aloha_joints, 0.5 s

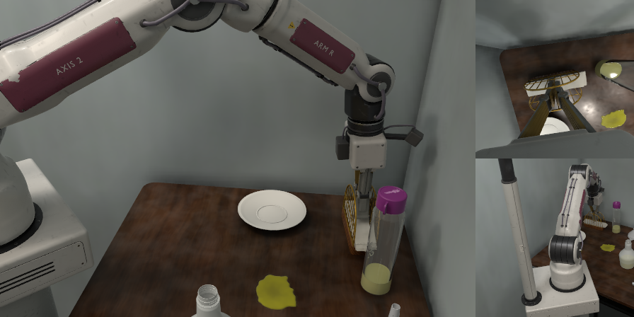R joints 24 57 67 -2 51 17, 635 -279 67, 7 -6 -100, -64 -77 0, 2. Camera -23 -737 617, 53 69 -49, 80 -61 0
[0.415, 0.996, 1.164, -0.035, 0.897, 0.304, 0.01]

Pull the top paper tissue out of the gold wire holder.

[0.414, 0.973, 1.175, -0.038, 0.901, 0.306, 0.00]
